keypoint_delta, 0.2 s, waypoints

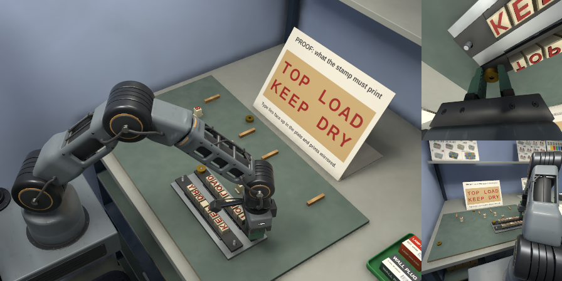R 108 1015 746, 0 100 1, -18 0 98, 25. Base. Camera 1070, 0 69 73, 100 0 0

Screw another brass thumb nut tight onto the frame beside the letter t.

R500498500502500490498500510 B500500500
